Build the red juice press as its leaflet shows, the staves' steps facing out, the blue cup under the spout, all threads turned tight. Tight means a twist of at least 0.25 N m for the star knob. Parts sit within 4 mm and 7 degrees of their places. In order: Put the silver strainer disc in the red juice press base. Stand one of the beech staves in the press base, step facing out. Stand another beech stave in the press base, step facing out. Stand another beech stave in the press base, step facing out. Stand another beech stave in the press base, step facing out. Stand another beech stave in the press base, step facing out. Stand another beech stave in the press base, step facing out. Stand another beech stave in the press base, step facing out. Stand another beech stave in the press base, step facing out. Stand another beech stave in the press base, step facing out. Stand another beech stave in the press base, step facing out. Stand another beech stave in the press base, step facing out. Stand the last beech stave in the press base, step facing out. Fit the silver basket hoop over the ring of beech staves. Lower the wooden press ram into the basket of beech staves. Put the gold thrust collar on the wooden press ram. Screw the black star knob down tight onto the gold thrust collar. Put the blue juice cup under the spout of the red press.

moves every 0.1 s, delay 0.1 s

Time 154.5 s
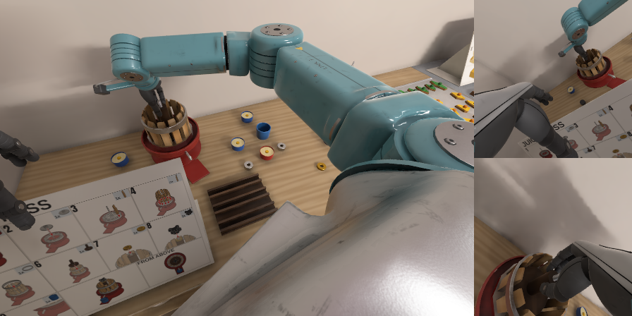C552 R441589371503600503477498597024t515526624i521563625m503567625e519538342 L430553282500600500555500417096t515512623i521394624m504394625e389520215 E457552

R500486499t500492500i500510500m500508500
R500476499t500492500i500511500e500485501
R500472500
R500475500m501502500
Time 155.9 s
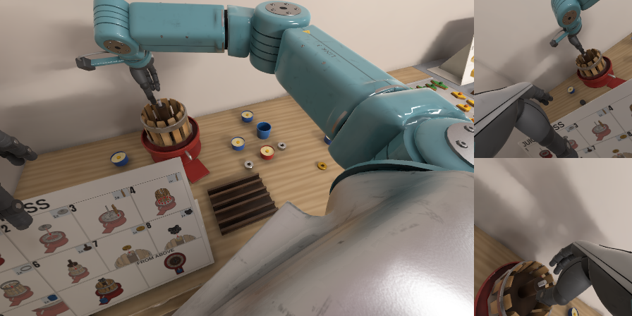C552 R442575370503600503477498597050t515510626i520585627m504565618e520530342 L430552282500600500555500417096t515512623i521394624m504394625e389520215 E457552

Rt500482497i496516496m502485466
Rm501498481
Rm500498492
Rm500500495
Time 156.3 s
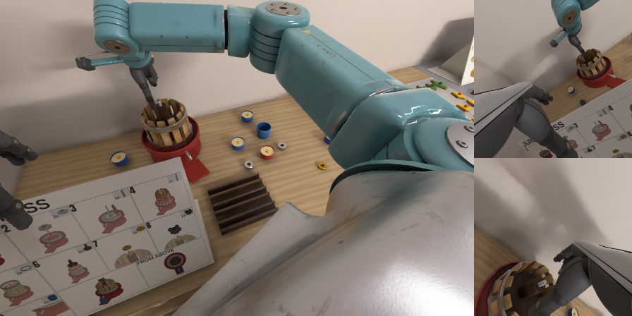C552 R442575370503600503477498597068t515489623i516601625m506544579e520530342 L430552282500600500555500417096t515512623i521394624m504394625e389520215 E457552

Rt500499500
hold
Rm500500499
Ri499500500
R506502500500498500500t500506501i499495500
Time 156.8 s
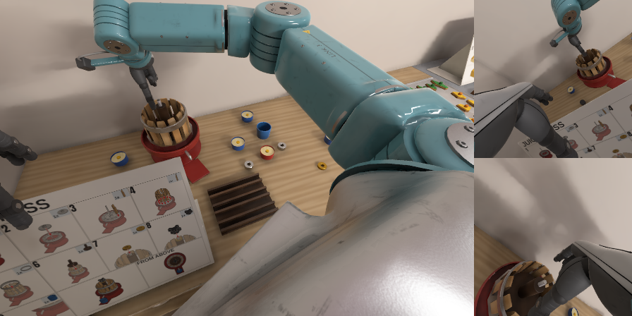C552 R442575370503600503477498597070t515488623i516601625m506544575e520530342 L430552282500600500555500417096t515512623i521394624m504394625e389520215 E457552

R515505500500495500500t500511501i500489500
R531512500499489500500t500512501i500489498
R547518501499482500500t500511499i500490492
R559522501499478500500t500511494i500489484
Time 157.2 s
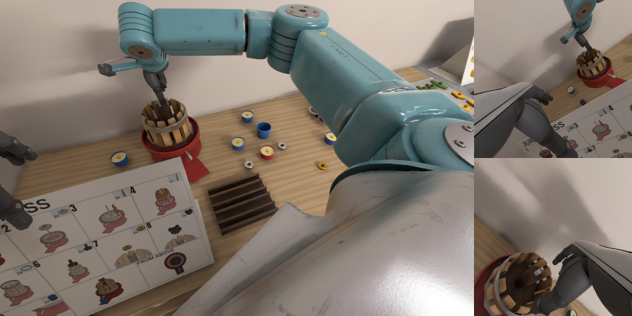C552 R448577370503600503469498595055t515498624i515591625m506544575e529532345 L430552282500600500555500417096t515512623i521394624m504394625e389520215 E457552

R565524500499476500500t500512486i501489484e584508499
R566525500499475500500t501511484i501495491
R565525500499475500500t501509487i501497496
R565526499499476500500i500498499
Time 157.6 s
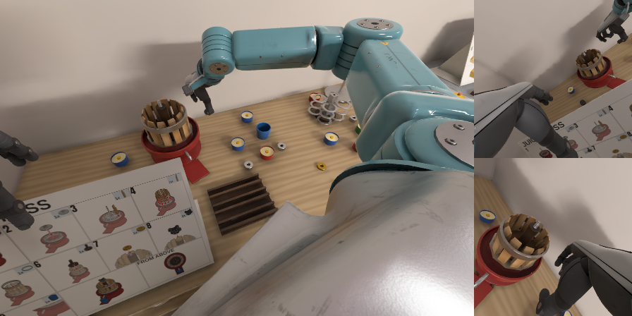C552 R477589371501600503435498576032t516514610i516578608m506544575e562536345 L430553282500600500555500417096t515512623i521394624m504394625e389520215 E457552

R566525499499476500500t499501500i500499499
R566525497499475500500t500501500i500499500
R565525495499475500500
R563524492499476500500
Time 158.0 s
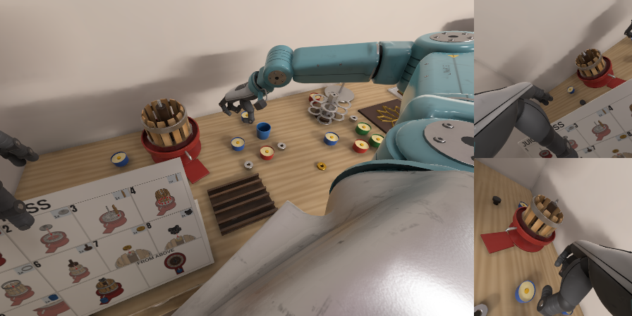C552 R502599370500600503415499552028t516517608i516576607m506544575e590537333 L430553282500600500555500417096t515512623i521394624m504394625e389520215 E457552

R562524489499476499500
R561524485499475499500e525497473
R561524482499475500500e521500475
R561524480499475500500e518501477
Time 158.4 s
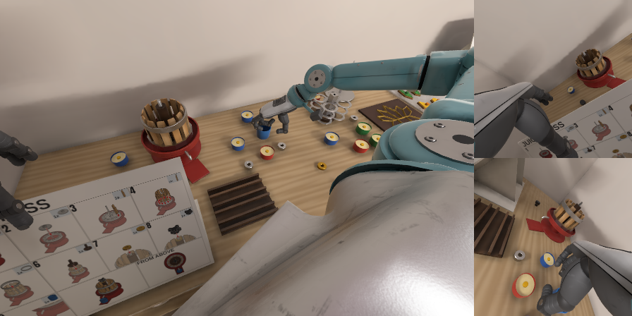C552 R532610364500600501401500516027t516518607i516576608m506544575e604534320 L430552282500600500555500417096t515512623i521394624m504394625e389519215 E457552

R560524479500474500500e513502482
R561525479500474499500
R561525480499474499500
R557523481499476499500
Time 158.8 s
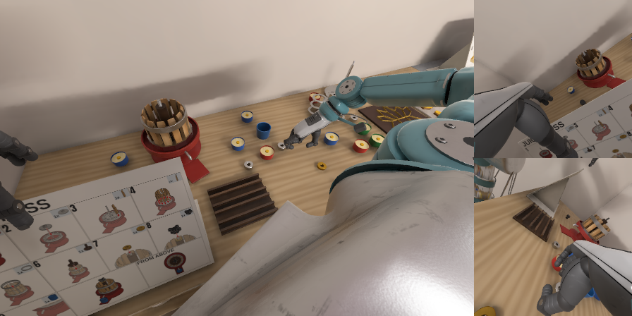C552 R558620356500600501402500480026t516518607i516576608m506544575e610535311 L430553282500600500555500417096t515512623i521394624m504394625e389520215 E457552

R550521484500479499500
R537519488500485499500
R519516494500491499500
R507511498
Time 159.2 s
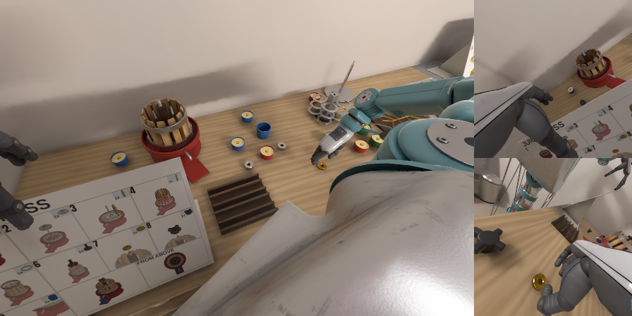C552 R577629349499600500411500455026t516518607i516576608m506544575e611537311 L430553282500600500555500417096t515512623i521394624m504394625e389520215 E457552

R502506500
hold
hold
hold
hold
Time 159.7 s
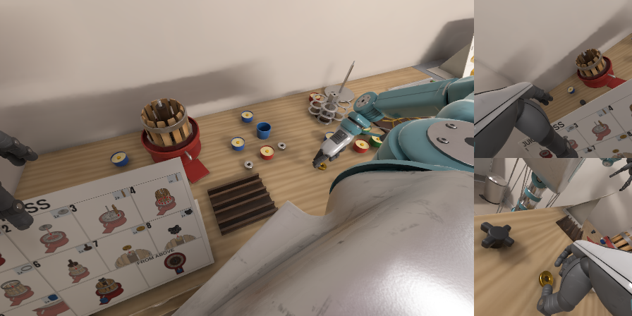C552 R578631349500600501411500453026t516518607i516576608m506544575e610537312 L430553282500600500555500417096t515512623i521394624m504394625e389520215 E457552

R499501500
R499502500
R499504501499499500500
R500505501
R500506500
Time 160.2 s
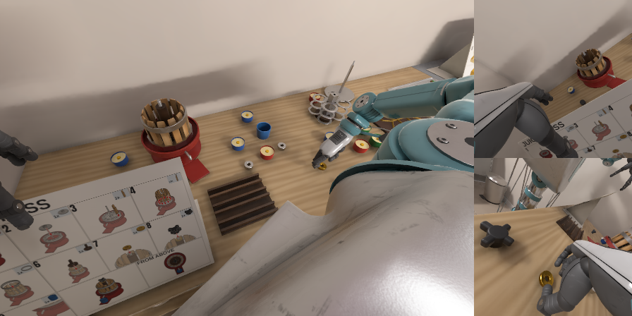C552 R578632349500600500412500453026t516518607i516576608m506544575e609537313 L430553282500600500555500417096t515512623i521394624m504394625e389520215 E457552

R500506500
R500506500
R500505500
R500505500
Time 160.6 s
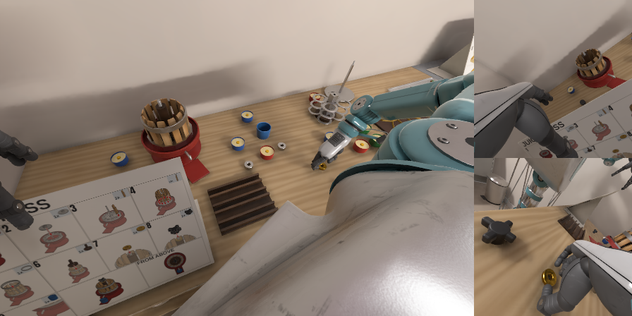C552 R578635349500600500412500453026t516518607i516576608m506544575e608538315 L430553282500600500555500417096t515512623i521394624m504394625e389520215 E457552

R500506500
R500506500
R500504500
R500500500
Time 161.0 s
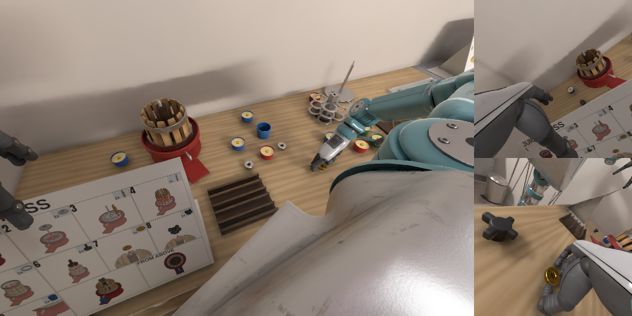C552 R578637349500600500412500453026t516518607i516576607m506544575e606539317 L430553282500600500555500417096t515512623i521394624m504394625e389520215 E457552

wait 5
Ri500499500
Rt500505499i500495500
R500501500
Ri501495500
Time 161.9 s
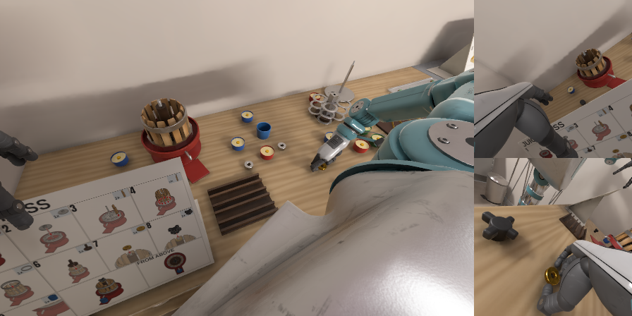C552 R578637349500600500412500453023t516520606i517573607m506544575e607539317 L430553282500600500555500417096t515512623i521394624m504394625e389520215 E457552

Rt500502500i500495500
R501501501i500495500
Rt500498500i500495500
Rt500496500i501496500
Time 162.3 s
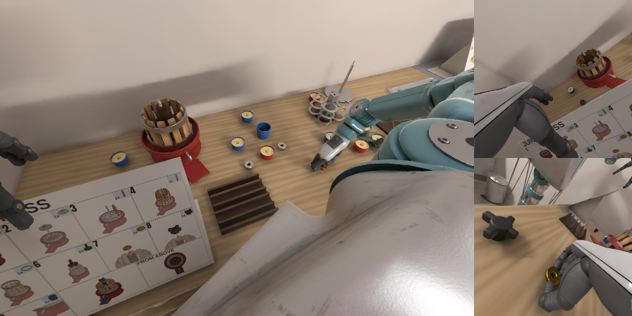C552 R578637349500600500412500453017t516523606i517567607m506543574e606539317 L430553282500600500555500417096t515512623i521394624m504394625e389520215 E457552

Rt500501500i500499500
Rt500504499i500499499m500500497
Rt500506499i500499499
Ri500497499m500500497
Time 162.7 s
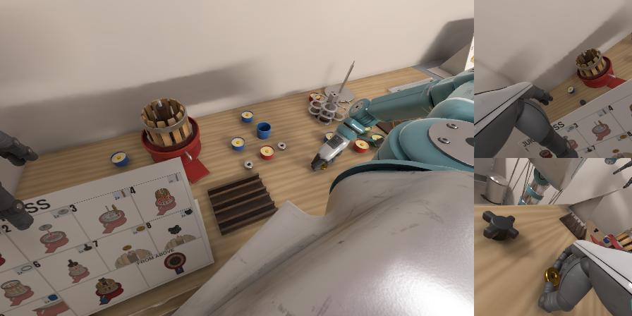C552 R578637349500600500412500453016t516523606i517566607m506544573e606539317 L430553282500600500555500417096t515512623i521394624m504394625e389520215 E457552

Rm500500497
Rm500500497
Rm500500497
Rm500500497
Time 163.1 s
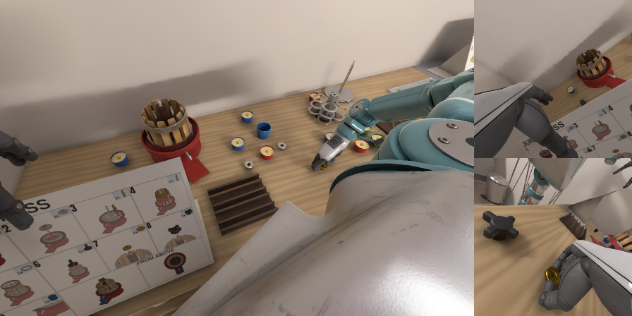C552 R578637349500600500412500453015t517525606i517567607m506544569e606539317 L430553282500600500555500417096t515512623i521394624m504394625e389520215 E457552

Rm500500497
R500497500m500500497
R500493500m500500497
R500486500i501495498
R496479500
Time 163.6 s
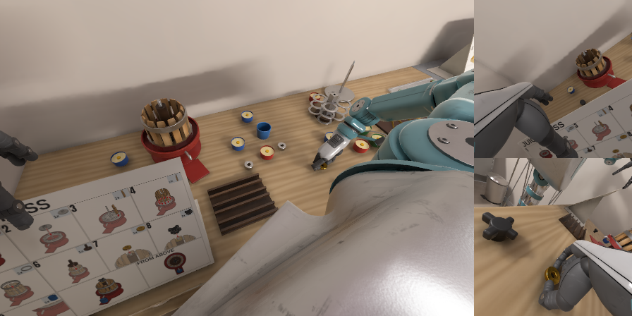C552 R578636349500600500412500453015t517525606i517567608m506544565e607538316 L430553282500600500555500417096t515512623i521394624m504394625e389520215 E457552

R482470502m500501498
R466465505
R452468508
R443474509
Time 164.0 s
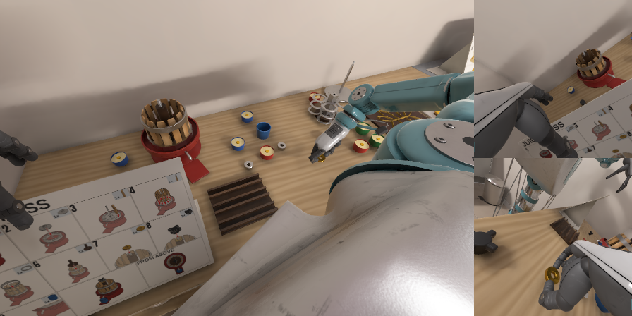C552 R570624351500600500412500453015t517525606i517567608m506544563e610536312 L430552282500600500555500417096t515512623i521394624m504394625e389520215 E457552

R439477510
R438478510
R438477510
R439477510
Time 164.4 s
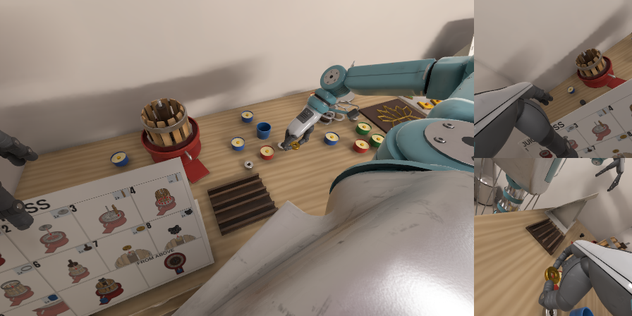C552 R545614354501600500412500453016t517525606i517567608m506545563e604536319 L430553282500600500555500417096t515512623i521394624m504394625e389520215 E457552

R439477510
R439477510
R439477510
R438477510e459496527
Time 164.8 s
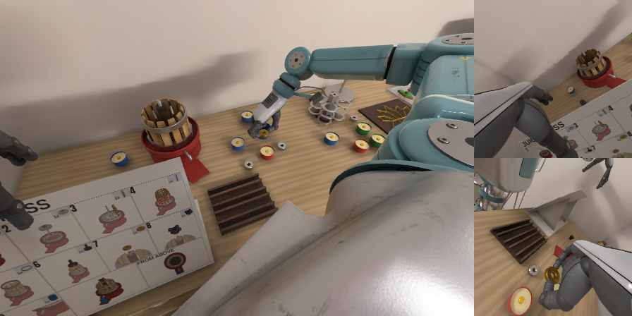C552 R519604359501600500412500453016t517525606i517567608m506545563e592537331 L430553282500600500555500417096t515512623i521394624m504394625e389520215 E457552

R439478510e455493525
R439477510
R439477510
R439477510
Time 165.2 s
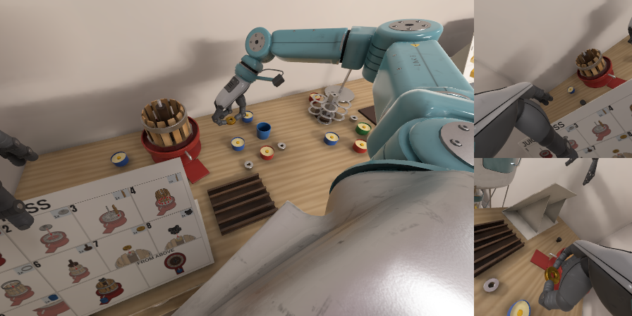C552 R496596362501600499412500453016t517525606i517567608m506545563e573535342 L430553282500600500555500417096t515512623i521394624m504394625e389520215 E457552

R439477510501501501500
R439477509e442491506
R439478510e436489501
R441479510e434490494
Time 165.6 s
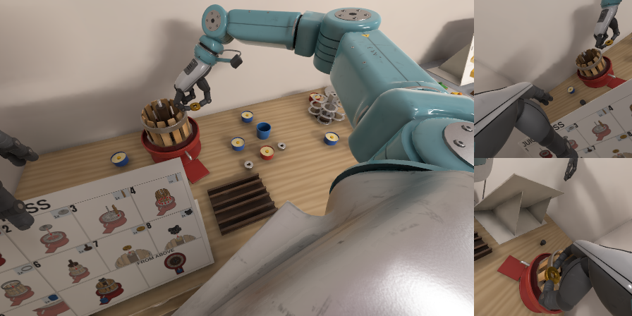C552 R467585367500600499412500453016t517525606i517567608m506545563e548532347 L430553282500600500555500417096t515512623i521394624m504394625e389520215 E457552

R448484509
R459491506
R477503504
R491509502
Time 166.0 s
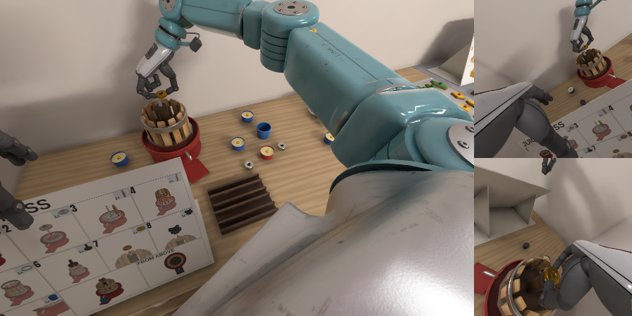C552 R445578370500600499412500453016t517525606i517567608m506545563e522530343 L430553282500600500555500417096t515512623i521394624m504394625e389520215 E457552

R499508502
R500503501
hold
hold
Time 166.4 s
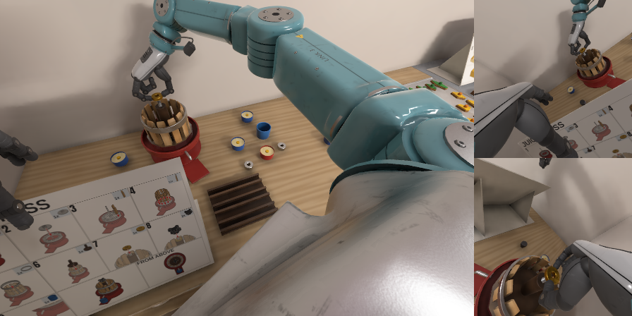C552 R443581371500600500412500453016t517525606i517567608m506545563e518532342 L430553282500600500555500417096t515512623i521394624m504394625e389520215 E457552

hold
hold
R500500500
R499501500
R499503500t498501500i501494498
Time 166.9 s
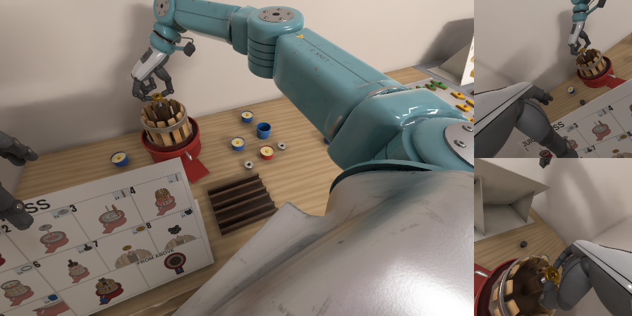C552 R443581371500600500412500453016t517525606i517567608m506545563e518532342 L430553282500600500555500417096t515512623i521394624m504394625e389520215 E457552

R499505499
R500506499
R500506500
R500505500t500501499i501496498m500500501
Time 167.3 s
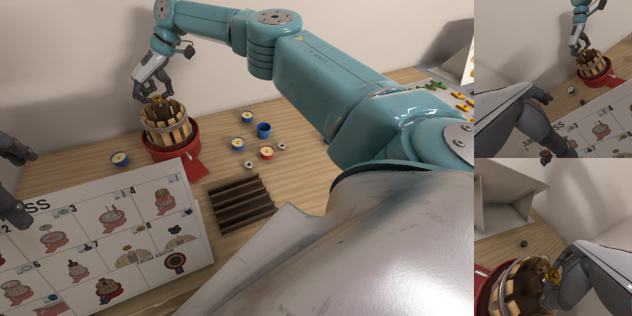C552 R442583371500600500412500453016t516525607i517566608m506545563e518533342 L430553282500600500555500417096t515512623i521394624m504394625e389520215 E457552

R500506500t500500499i500498499m500500503
R500506500m500500504
R500506500i500497499
R500505500m500499502
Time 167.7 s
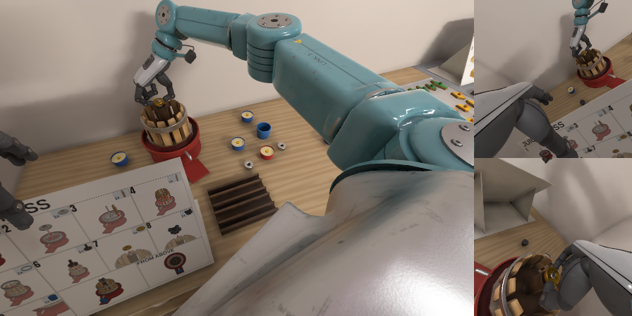C552 R442585371500600500412500453016t516524607i517566608m506545564e518534342 L430553282500600500555500417096t515512623i521394624m504394625e389520215 E457552

R500505500
R500505500
R500504500
hold
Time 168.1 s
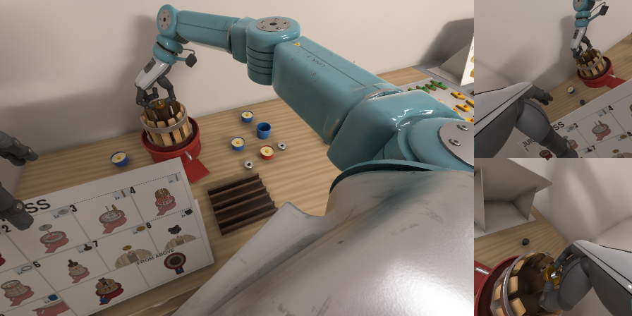C552 R442587371500600500412500453016t516524606i517566608m506544567e518535342 L430553282500600500555500417096t515512623i521394624m504394625e389520215 E457552

hold
R500500500i500498499m500500501
Ri500499500
Rt500499500i500501500m500500499
Rt500498500i500501500m500500499
R500499500t500497500i500502500
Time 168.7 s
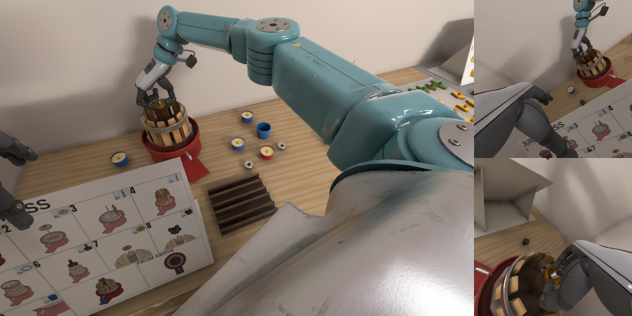C552 R442588371500600500412500453016t516524606i517567608m506544568e518536342 L430553282500600500555500417096t515512623i521394624m504394625e389520215 E457552

R500496500t500497500i500503500
R501489499t499495500i499507500m500500501
R504484497t500498500i499504500m500500504
R515491491500502500500t500498500i499505500m500500506e531489510
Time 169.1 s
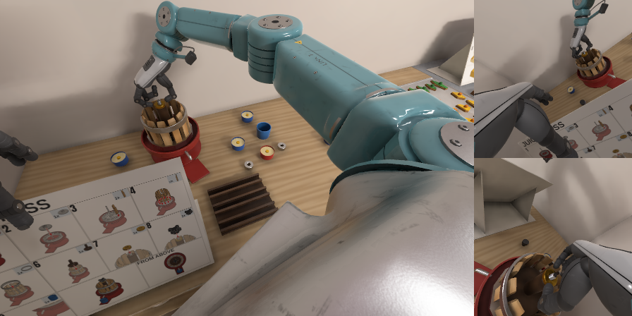C552 R443585370500600500412500453022t516520606i517570608m506544567e518534342 L430553282500600500555500417096t515512623i521394624m504394625e389520215 E457552

R527500483500504500500t501500500
R534507478500504500500m500500504
R541510473500505500500
R549515466499506500500
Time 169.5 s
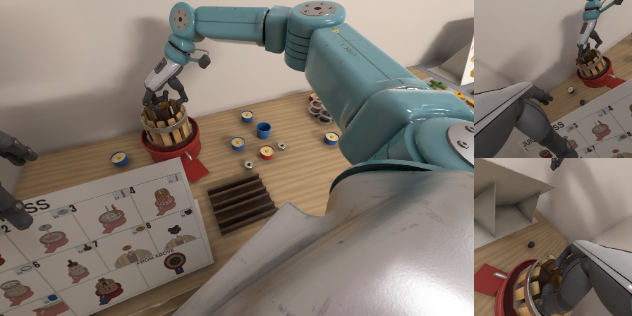C552 R454585363500600501409500458026t516518606i516575608m506543573e536531346 L430552282500600500555500417096t515512623i521394624m504394625e389520215 E457552

R554516461499506500500e568500495
R555517461499506500500e564500489
R554517461499506500500e560503484
R554517462499506499500
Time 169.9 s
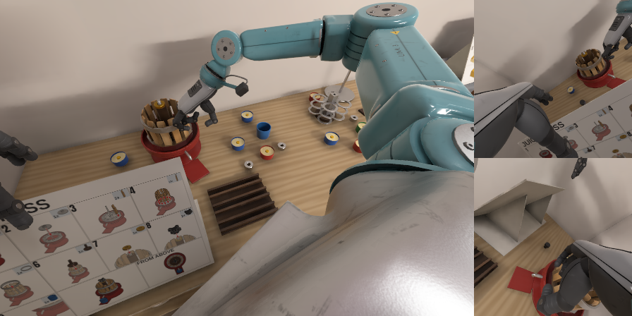C552 R477592348500600501405500468026t517518606i516575608m506543574e564531345 L430552282500600500555500417096t515512623i521394624m504394625e389520215 E457552

R555517462499506499500
R556517464499506500500
R558517468499507500500
R560518473499507499500
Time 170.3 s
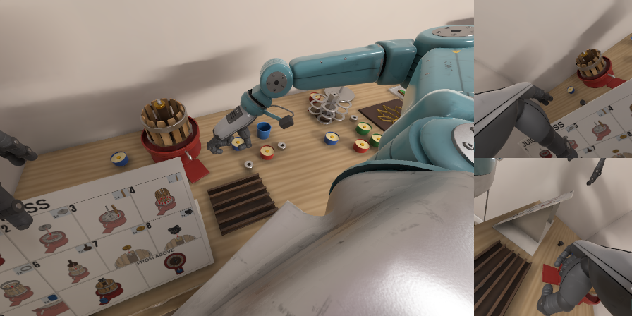C552 R500599332499600501403499477026t517518606i516575608m506543574e590535333 L430552282500600500555500417096t515512623i521394624m504394625e389520215 E457552

R562518480500507499500
R563518486500506499500e546506434
R565517491499507499500e538503429
R565517495499507500500e528501430
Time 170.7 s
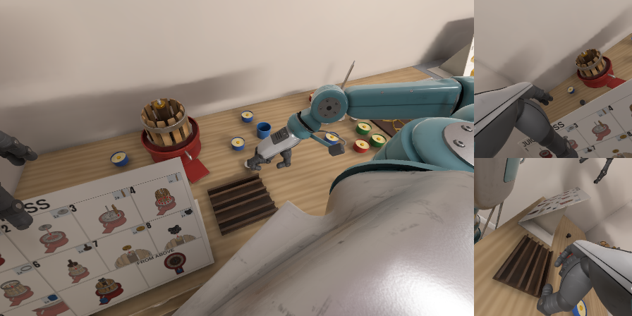C552 R527606325500600501401500487026t517518606i516575608m506543574e612538308 L430552282500600500555500417096t515512623i521394624m504394625e389520215 E457552

R566518498500507499500e519498435
R566517499500507499500e510500443
R566517499499506499500e506498451
R565517499500506500500e502488467
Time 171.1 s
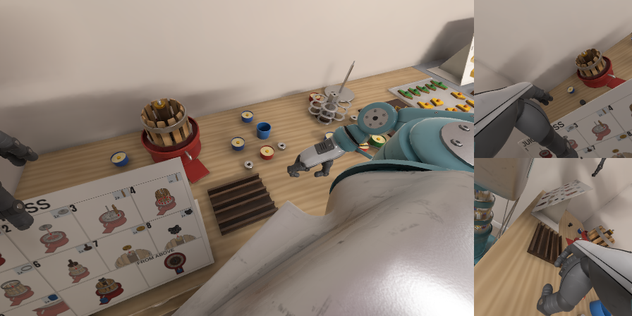C552 R551613324500600500400500497026t517518606i516575608m506543574e621539280 L430553282500600500555500417096t515512623i521394624m504394625e389520215 E457552

R565517500500506500500e501479481
R565517500500507499500e500479491
R559516500500506499500e500490493
R549514500501505499500
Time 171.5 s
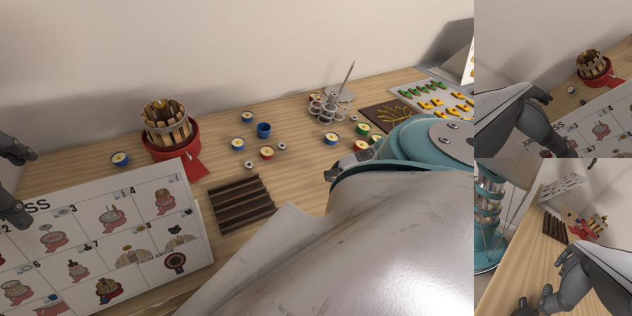C552 R582621323499600500400499508026t517518606i516575608m506543574e622533270 L430553282500600500555500417096t515512623i521394624m504394625e389520215 E457552

R531513500
R514512500500501499500
R504508500
R500504500
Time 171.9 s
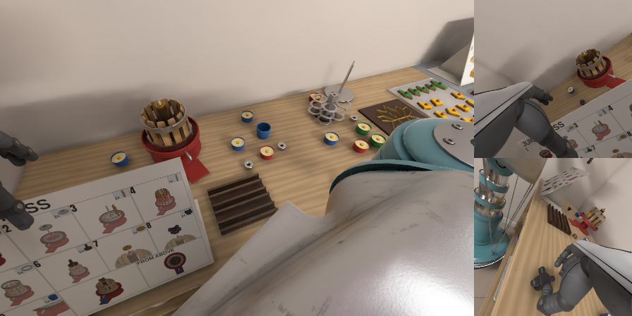C552 R594626323500600500401500511026t517518606i516575608m506543574e622536268 L430553282500600500555500417096t515512623i521394624m504394625e389520215 E457552

R500501500
hold
hold
R500508500
R500516500t500503500i500497500
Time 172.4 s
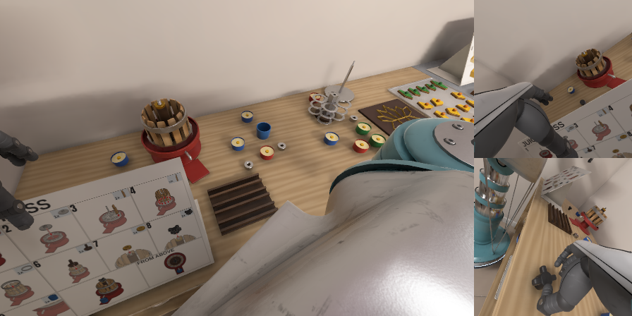C552 R594627323500600500401500511026t517518606i516575608m506543574e622536268 L430553282500600500555500417096t515512623i521394624m504394625e389520215 E457552

R500517500t501505500i501495500
R501514500t500505500
R500508500t500503500i501495500
Ri501495500
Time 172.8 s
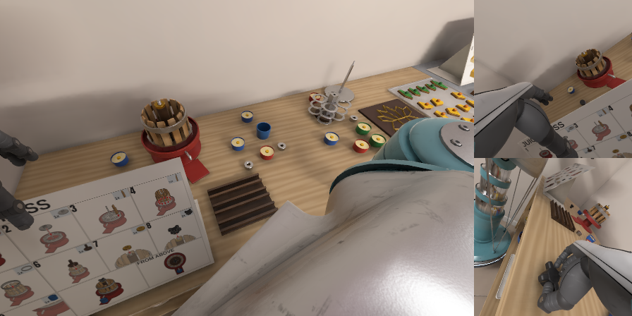C552 R594632323500600500401500511021t517522607i517572608m506543574e621540270 L430553282500600500555500417096t515512623i521394624m504394625e389520215 E457552

R500500500i500495500
Rt500503500i500495500
Ri500495500
Rt500500499i500499500
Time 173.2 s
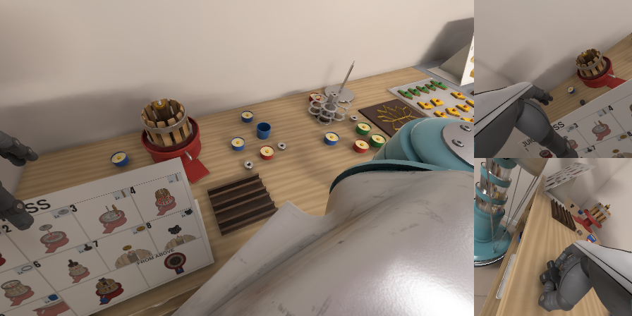C552 R594634323500600500401500511015t517524607i517566608m506543574e621541270 L430553282500600500555500417096t515512623i521394624m504394625e389520215 E457552

Rt501502499i501497498m500500499
Rt501505498i501495497m500500497
Rt500507498i501493497
R500495500t500506498i501493497m500500497
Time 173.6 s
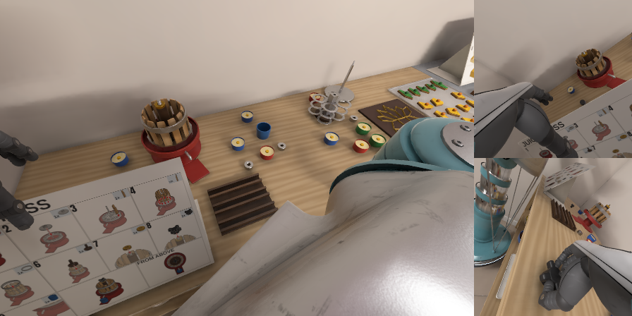C552 R594634323500600500401500511014t517525606i518565608m506543574e621541270 L430553282500600500555500417096t515512623i521394624m504394625e389520215 E457552

R500485500t500507497i502491496m500500497
R491474503500501500500m500500497
R476464508m500500497
R460464513500501500500
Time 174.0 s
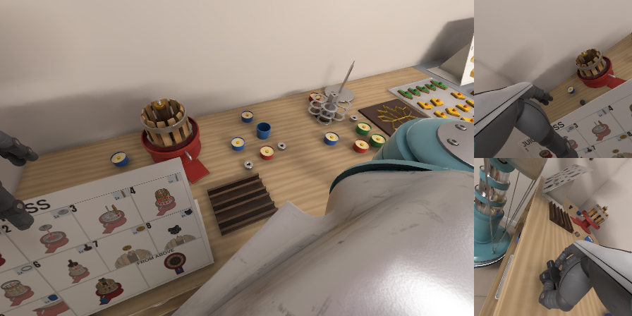C552 R594629323500600500401500511014t517526607i518566608m506543570e621537268 L430553282500600500555500417096t515512623i521394624m504394625e389520215 E457552

R446471517500502500500i501491496m500500497
R439477519
R438479520500502501500
R438480520500503501500m500501497
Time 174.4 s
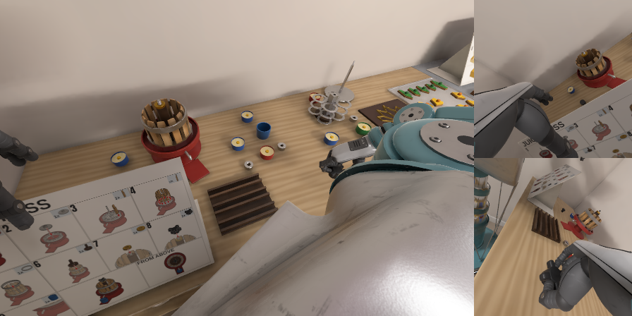C552 R572615330501600500401501514014t517526607i518566608m506544566e621527277 L430553282500600500555500417096t515512623i521394624m504394625e389520215 E457552

R438479520
R437479520500502501500
R437479519500503501500
R437479519
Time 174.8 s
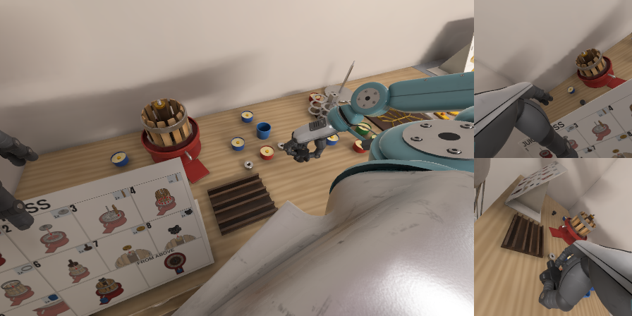C552 R545606339501600500401501517014t517526607i518566608m506544563e616522297 L430553282500600500555500417096t515512623i521394624m504394625e389520215 E457552

R437479520500503500500
R437479521500503500500
R438479520500503501500
R438478520500503501500
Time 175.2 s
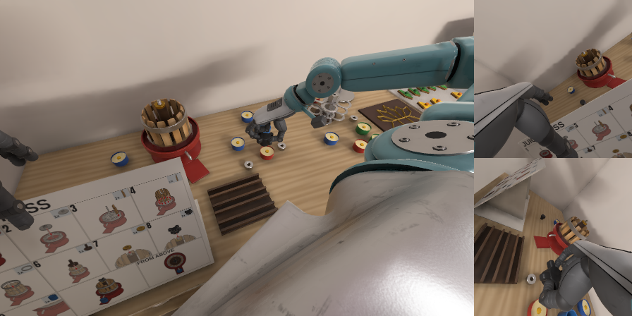C552 R519597347501600500402501520014t517526607i518566608m506544563e605528318 L430553282500600500555500417096t515512623i521394624m504394625e389520215 E457552

R438479520500503501500
R437479520501503500500
R437479520501502500500
R437478519501502501500e438512528
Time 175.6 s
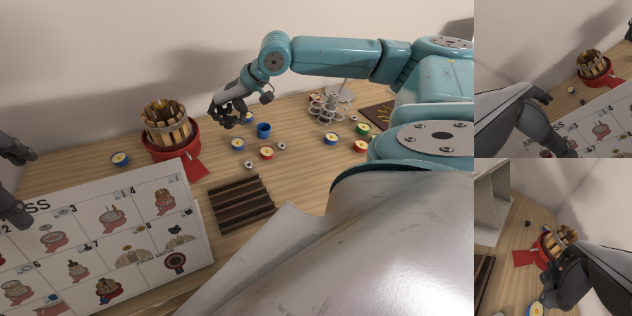C552 R492588356501600499403501524014t517526607i518566608m506544563e586541336 L430553282500600500555500417096t515512623i521394624m504394625e389520215 E457552

R438479519500502501500e438504522
R438479520501502500500
R437480520501502500500
R441482518
